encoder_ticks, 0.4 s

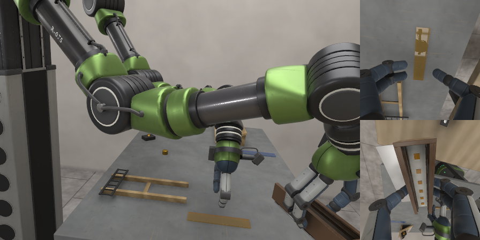R joints 25 43 66 -145 88 -34, 689 -408 161, -11 22 -97, -93 -35 3, 38, tips 0 -26 145, 12 29 146, -12 28 146. L joints -39 38 59 32 -72 126, 556 -233 59, 0 0 -100, 0 -100 0, 46, tips 0 32 130, 12 -31 130, -12 -31 130. Torso joints 657. Base. Camera 490 -808 408, -8 96 -27, 99 10 7
2327,2542,2804,396,3052,1658,38,0,-26,145,12,29,146,-12,28,146,1605,2485,2718,2408,1226,3480,46,0,32,130,12,-31,130,-12,-31,130,657,0,0,2048

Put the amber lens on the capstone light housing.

2327,2542,2806,396,3053,1659,23,0,3,132,12,5,139,-12,6,139,1606,2484,2659,2420,1277,3445,45,0,32,130,12,-31,130,-12,-31,130,657,0,0,2048
